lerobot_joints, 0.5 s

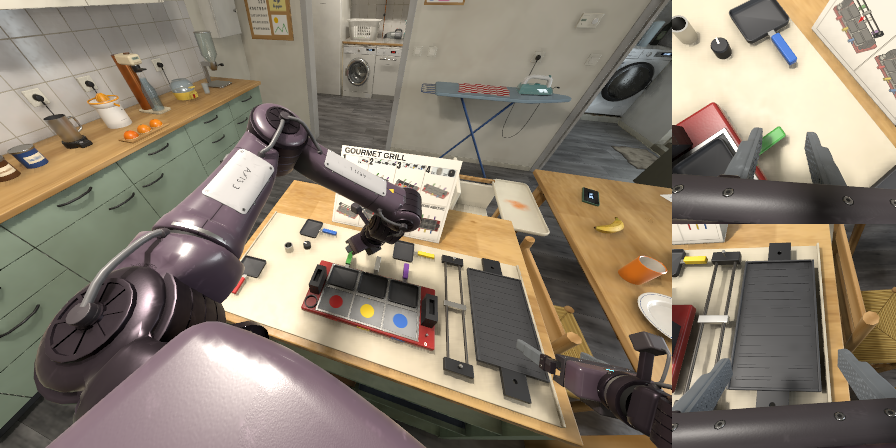R joints 3 61 -8 123 -57 -30 -98, 492 -237 145, 58 27 -77, 42 -91 0, 110. L joints 100 27 -126 93 -80 -14 46, 518 269 94, 18 47 -87, 94 -35 0, 44. Torso joints 813. Base. Head 37 46. Camera 120 47 665, 55 42 -72, 60 -80 0
{"right_j1.pos": 2.6, "right_j2.pos": 60.5, "right_j3.pos": -8.5, "right_j4.pos": 123.5, "right_j5.pos": -57.3, "right_j6.pos": -29.7, "right_j7.pos": -98.1, "right_grip.pos": 100, "left_j1.pos": 100.1, "left_j2.pos": 27.3, "left_j3.pos": -125.6, "left_j4.pos": 93.1, "left_j5.pos": -79.7, "left_j6.pos": -14.3, "left_j7.pos": 46.1, "left_grip.pos": 40, "t1.pos": 812.9, "forward.pos": 0.0, "left.pos": 0.0, "turn_left.pos": 0.0, "pan.pos": 36.9, "tilt.pos": 46.1}

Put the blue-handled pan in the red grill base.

{"right_j1.pos": 2.6, "right_j2.pos": 60.6, "right_j3.pos": -8.4, "right_j4.pos": 123.5, "right_j5.pos": -57.3, "right_j6.pos": -29.6, "right_j7.pos": -98.1, "right_grip.pos": 100, "left_j1.pos": 96.0, "left_j2.pos": 28.7, "left_j3.pos": -126.4, "left_j4.pos": 64.3, "left_j5.pos": -81.7, "left_j6.pos": 0.1, "left_j7.pos": 47.1, "left_grip.pos": 40, "t1.pos": 812.7, "forward.pos": 0.0, "left.pos": -0.3, "turn_left.pos": 0.0, "pan.pos": 36.9, "tilt.pos": 46.1}
